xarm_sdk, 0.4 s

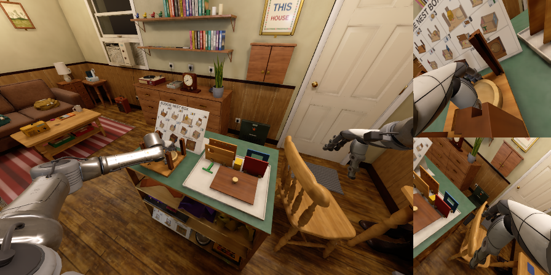R 535 -344 345, 0 0 -100, 100 0 0, 104, tips 9 -10 133, 25 112 135, 7 113 135, -11 113 131. L 723 371 38, 0 -1 -100, -100 0 0, 96, tips 9 10 133, 25 -102 136, 6 -105 135, -11 -101 131. Base. Head 11 37. Camera 140 17 678, 78 16 -61, 20 -98 0
right.set_servo_cartesian([534.7, -343.7, 345.3, -179.9, -0.1, 90.0])
right.set_gripper_position(850)
right.move_thumb(8.8, -9.9, 133.1)
right.move_index(24.9, 112.2, 134.9)
right.move_middle(6.5, 112.7, 135.3)
right.move_ring(-11.4, 113.1, 131.4)
left.set_servo_cartesian([722.5, 371.3, 38.0, -180.0, -0.3, -90.0])
left.set_gripper_position(791)
left.move_thumb(8.8, 9.5, 133.2)
left.move_index(25.1, -101.6, 135.5)
left.move_middle(6.5, -104.6, 135.4)
left.move_ring(-11.3, -100.8, 131.0)
base.move(0.0, 0.0, 0.0)
head.move(11.4, 37.2)

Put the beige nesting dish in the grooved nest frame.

right.set_servo_cartesian([534.8, -343.5, 345.4, -179.9, -0.1, 90.0])
left.set_servo_cartesian([722.4, 371.4, 39.7, -180.0, -0.3, -90.0])
left.set_gripper_position(806)
left.move_thumb(8.8, 9.5, 133.5)
left.move_index(24.8, -102.9, 135.4)
left.move_middle(6.5, -106.7, 135.2)
left.move_ring(-11.1, -102.3, 131.0)
base.move(0.0, -0.3, 0.0)
head.move(11.3, 37.3)
